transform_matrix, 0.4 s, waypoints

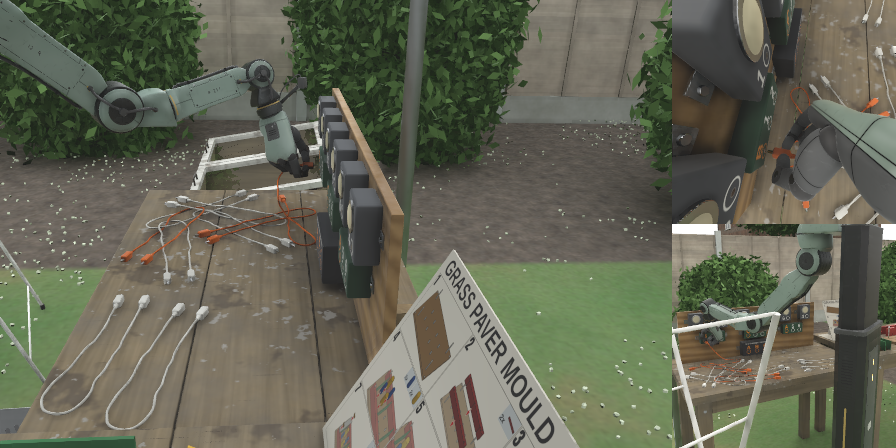R 816 -125 132, 69 8 -72, -54 -61 -58, 2, tips 22 41 128, 24 70 131, 8 54 75, -14 52 67. Base. Camera -85 -1376 613, 58 72 -38, 79 -62 3
matrix: 0.490 -0.535 0.688 0.816 -0.786 -0.612 0.084 -0.125 0.376 -0.582 -0.721 0.132; gripper: 0.002; thumb: 0.022 0.041 0.128; index: 0.024 0.070 0.131; middle: 0.008 0.054 0.075; ring: -0.014 0.052 0.067
base: 0.000 0.000 0.000

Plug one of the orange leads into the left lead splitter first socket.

matrix: 0.511 -0.528 0.678 0.824 -0.780 -0.616 0.108 -0.130 0.360 -0.585 -0.727 0.132; gripper: 0.000; thumb: 0.024 0.051 0.124; index: 0.027 0.058 0.123
